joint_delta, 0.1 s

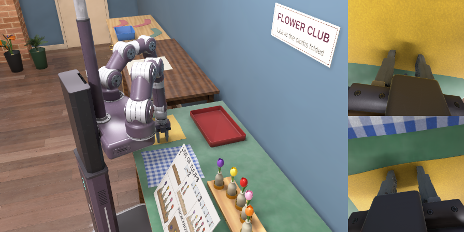R joints -49 38 53 78 0 10 153, 282 69 14, 1 1 -100, -97 24 0, 40. L joints 21 49 31 105 3 -6 -128, 333 294 13, 0 1 -100, -97 25 0, 39. Torso joints 790. Base. Camera -335 -1227 1074, 40 75 -53, 87 -49 -3

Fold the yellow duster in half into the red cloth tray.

R501503501499501499498490 L505502503493473504521490 T499 B500500500
